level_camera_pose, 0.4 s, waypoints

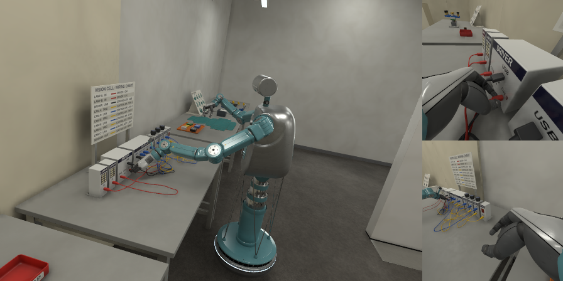R 37 461 2056, 8 74 -66, -99 0 -12, 16, tips 15 25 124, 15 69 125, 7 43 74. L -345 648 1271, -67 70 25, 21 -14 97, 0, tips 14 -37 123, 16 -59 125, 7 -44 65. Base. Camera 694, 5 31 95, 99 -14 0
R509615764508574434401500488016t500500500i500500500m500500500 L414662568433570525521486597000t500500500i500500500m500500500 B500500500

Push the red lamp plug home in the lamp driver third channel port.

L414662568433570525522486597013t501509501i499493500m499500510
